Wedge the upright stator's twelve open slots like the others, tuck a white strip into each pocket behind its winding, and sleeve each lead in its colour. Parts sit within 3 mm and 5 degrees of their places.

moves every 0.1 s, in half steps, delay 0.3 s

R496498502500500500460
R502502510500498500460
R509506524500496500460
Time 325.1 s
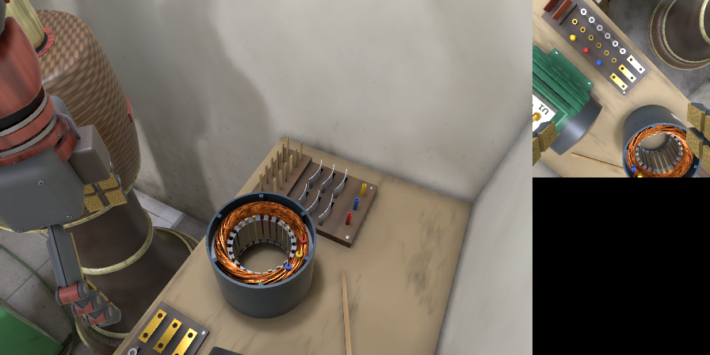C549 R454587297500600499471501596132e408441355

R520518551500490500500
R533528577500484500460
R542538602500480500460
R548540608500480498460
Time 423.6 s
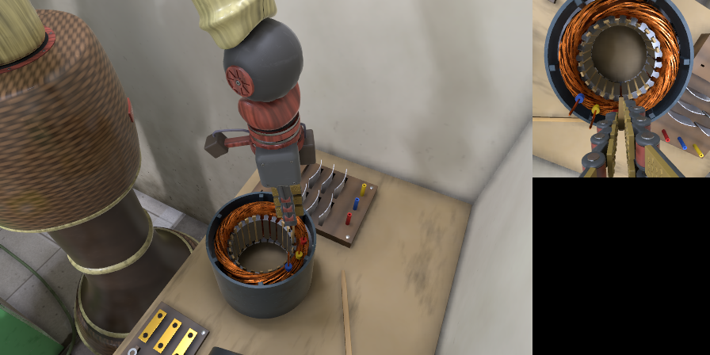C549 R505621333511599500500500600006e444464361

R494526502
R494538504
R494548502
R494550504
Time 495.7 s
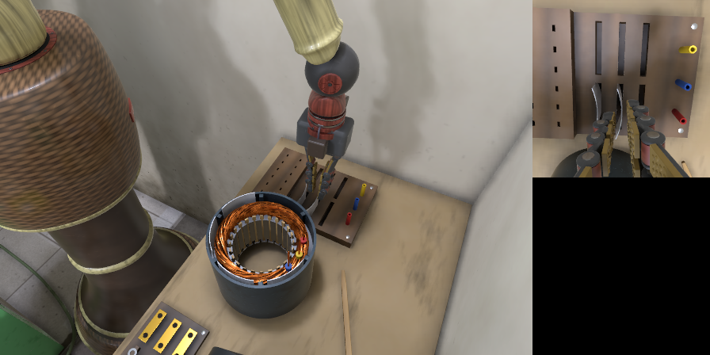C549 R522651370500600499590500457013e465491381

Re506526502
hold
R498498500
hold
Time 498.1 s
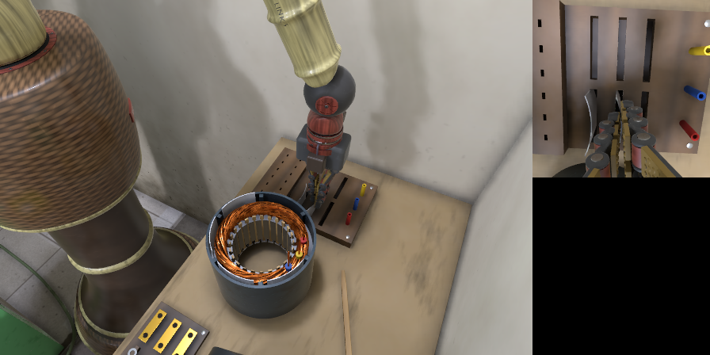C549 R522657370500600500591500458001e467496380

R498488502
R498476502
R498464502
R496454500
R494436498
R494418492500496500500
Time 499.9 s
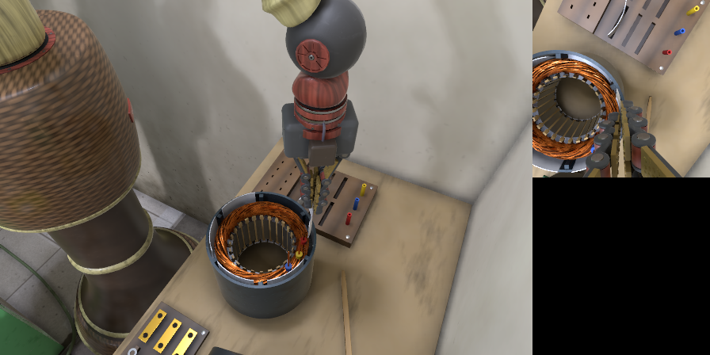C549 R514620335501600500600499509001e448470365

hold
hold
hold
R500512500
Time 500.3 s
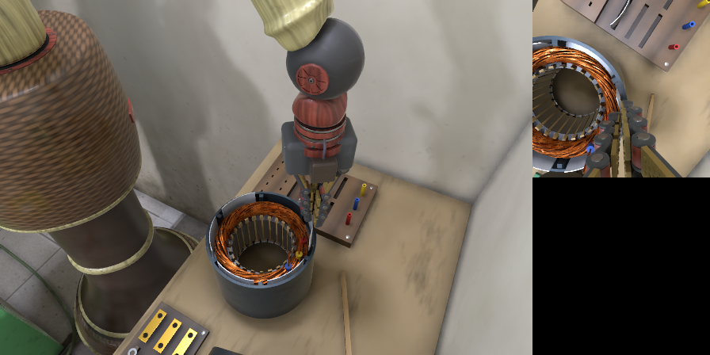C549 R514622336501600499600499509001e449472364

R500524502
R498538502500500502500
R500538502
R498532502
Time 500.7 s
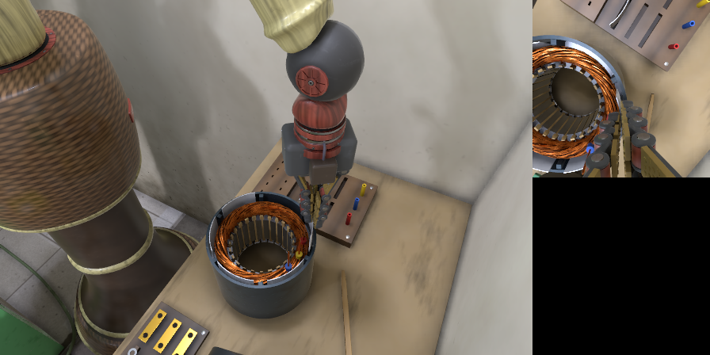C549 R514625335501600499600499509001e451474364

R498518502500500498510
R496506502500500500504
hold
hold
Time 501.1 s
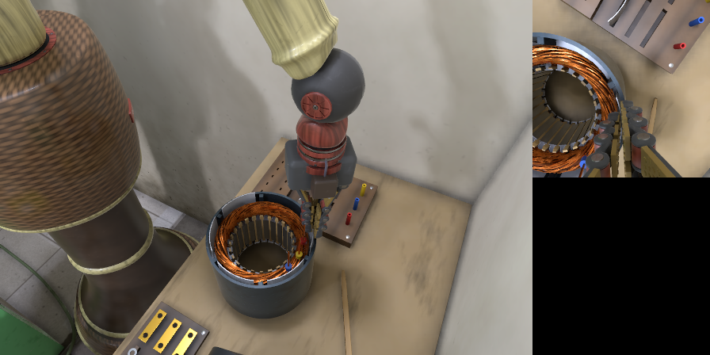C549 R515632335500600499600500509001e453478363

hold
hold
hold
hold
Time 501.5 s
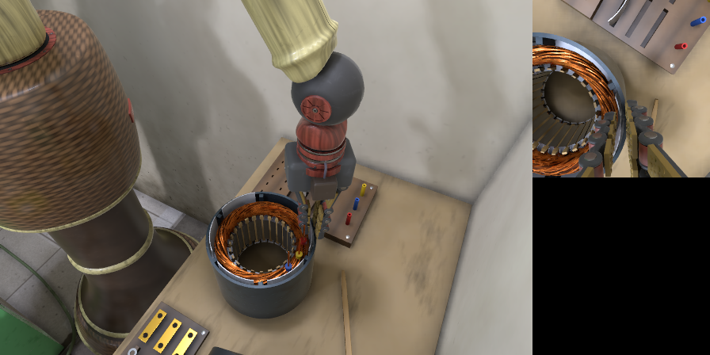C549 R515632335500600499600500509010e454479363

R496486502
R496472502500502498500
R498446508500504498500
R495436520502510500500
R498460552500524500500
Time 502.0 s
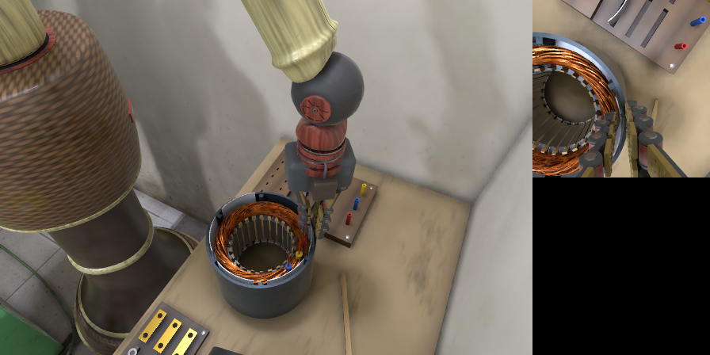C549 R515630336500600499600500509010e453477363

R495506582500538500503
R494548600500544500500
R496566596502546500500
R496574592502546500500
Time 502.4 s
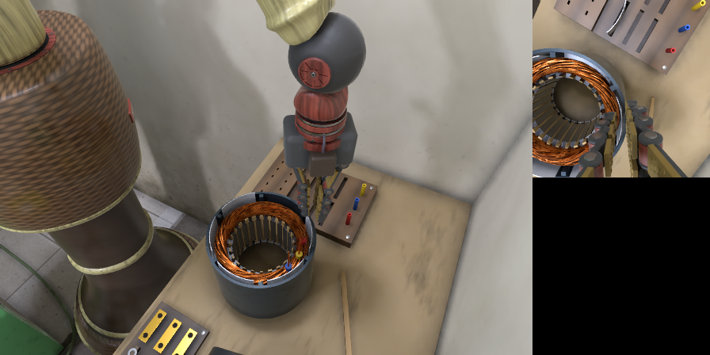C549 R514623345501600499600499494010e450471369

R497576588500544498500
R495580580500538498500
R496580564500530498500
R497566538502518498500
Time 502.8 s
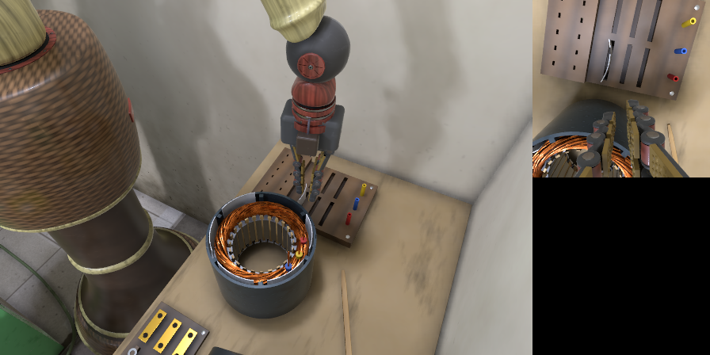C549 R514638363500600499593500463013e457479378

R497546516
R498522502
R494508500500500498500
hold
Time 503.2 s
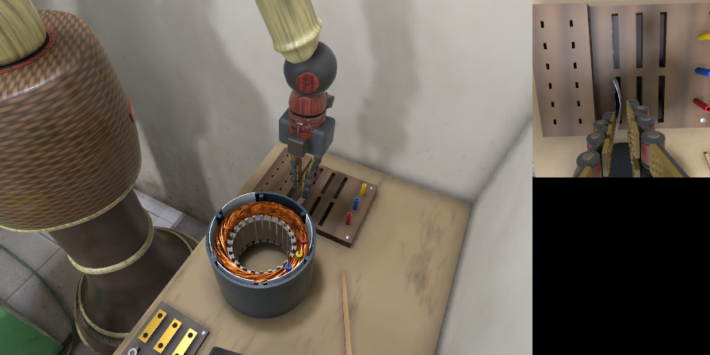C549 R514651372501600500587499450013e463489382

hold
R498496502
hold
hold
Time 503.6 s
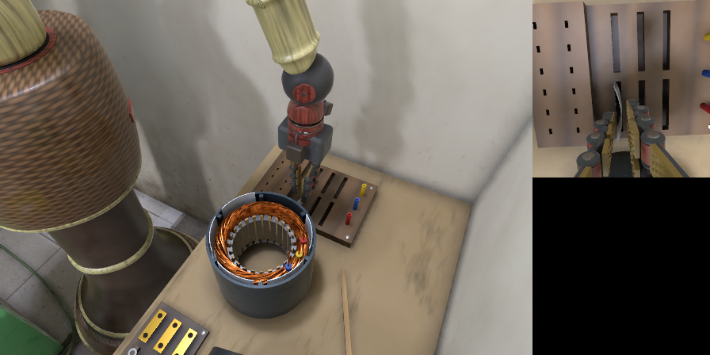C549 R514653372501600500587499450013e463489382

R498496500
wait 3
R498506502
R498516502500500502500
R498522502
